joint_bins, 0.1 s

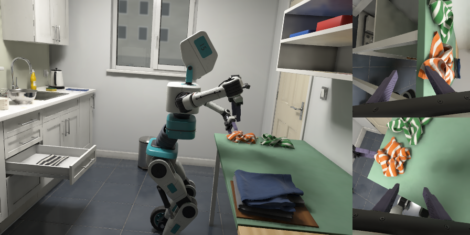R joints 118 37 -92 118 -72 72 -108, 394 -33 1014, 19 33 -93, 21 -93 -29, 69. L joints 61 70 -86 66 152 -67 -16, 487 362 776, 23 -79 -57, 15 -55 82, 80. Torso joints 286. Base. Camera 14 -1828 1353, 0 98 -20, 100 2 7

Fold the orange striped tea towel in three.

128 128 128 127 128 128 128 137 128 125 129 122 128 123 126 103 128 128 128 128
